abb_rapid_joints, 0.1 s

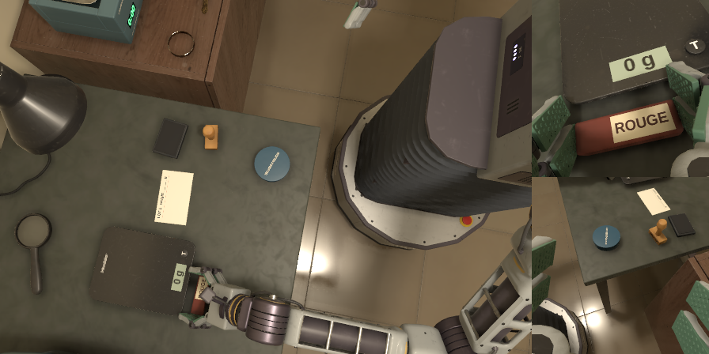R joints 42 41 -25 130 -99 84 10, 474 -61 1024, 26 69 -68, 85 -50 -19, 112. L joints 0 46 7 101 -136 56 3, 638 517 768, 72 0 -69, 0 -100 -1, 89. Torso joints 233. Camera 501 383 1725, 3 -16 -99, -98 -19 0
T_ROB_R: MoveAbsJ [42.0,41.2,-25.3,129.7,-98.9,84.3,9.6], vmax, fine, tool0;
T_ROB_R: g_MoveTo 111.9;
T_ROB_L: MoveAbsJ [0.2,45.6,7.2,100.6,-135.9,56.3,2.9], vmax, fine, tool0;
T_ROB_L: g_MoveTo 89.2;
Set_torso [232.8];

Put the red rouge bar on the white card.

T_ROB_L: MoveAbsJ [0.6,45.9,7.7,101.4,-135.7,57.6,3.2], vmax, fine, tool0;
T_ROB_L: g_MoveTo 79.0;
